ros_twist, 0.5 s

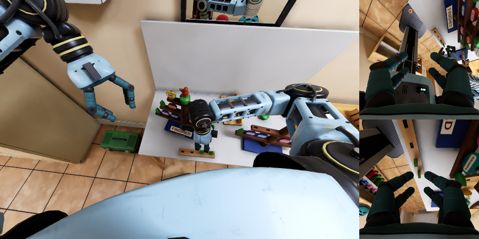R 260 -167 142, -14 -20 -97, 84 -54 -1, 20, tips 19 -18 131, 19 18 131, -19 18 131, -19 -18 131. L 343 98 390, -37 -20 -91, 48 -88 0, 43, tips 19 29 131, 19 -30 131, -19 -30 131, -19 29 131. Base. Head -14 60. Camera 118 -16 660, 48 -12 -87, -24 -97 0

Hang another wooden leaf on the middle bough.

right_twist: {linear: {x: -0.009, y: 0.028, z: -0.106}, angular: {x: 0.03, y: -0.03, z: 0.30}}
right_gripper: {position: 0.020}
right_thumb: {thumb_x: 0.000, thumb_y: 0.000, thumb_z: 0.000}
right_index: {index_x: 0.000, index_y: 0.000, index_z: 0.000}
right_middle: {middle_x: 0.000, middle_y: 0.000, middle_z: 0.000}
right_ring: {ring_x: 0.000, ring_y: 0.000, ring_z: 0.000}
left_twist: {linear: {x: 0.000, y: 0.000, z: 0.000}, angular: {x: 0.00, y: 0.00, z: 0.00}}
left_gripper: {position: 0.043}
left_thumb: {thumb_x: 0.000, thumb_y: 0.000, thumb_z: 0.000}
left_index: {index_x: 0.000, index_y: 0.000, index_z: 0.000}
left_middle: {middle_x: 0.000, middle_y: 0.000, middle_z: 0.000}
left_ring: {ring_x: 0.000, ring_y: 0.000, ring_z: 0.000}
cmd_vel: {linear: {x: 0.000, y: 0.000}, angular: {z: 0.000}}
head: {pan: 0.00, tilt: 0.00}
